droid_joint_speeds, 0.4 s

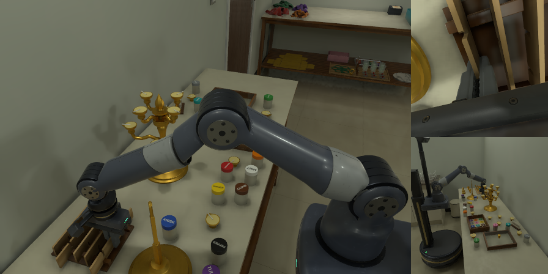R joints -14 68 48 0 64 -77, 657 143 24, 0 -1 -100, 100 0 0, 5. Torso joints 507. Base. Camera 263 566 729, 24 -79 -57, -96 -29 0

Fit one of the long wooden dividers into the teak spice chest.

[-0.01, -0.04, 0.08, 0.00, -0.05, 0.01, 1.00, 0.000, 0.000, 0.000, 0.000]
